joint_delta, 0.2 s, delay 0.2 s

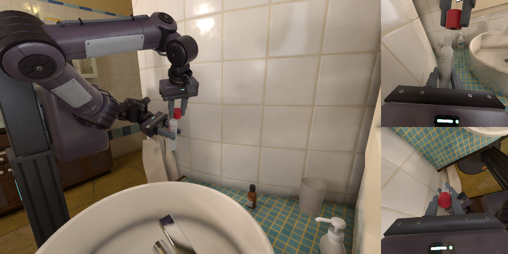R joints 52 145 -31 122 -75 69 -147, 247 -404 330, 24 42 -87, -92 39 -6, 30. L joints 72 -7 -82 108 -29 -43 -111, 280 -350 237, 24 -91 -34, -94 -13 -32, 29. Torso joints 546. Camera -176 -854 451, 71 65 -27, 67 -74 -4

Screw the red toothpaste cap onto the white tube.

R523479523527507490557493 L500500500500500500500471
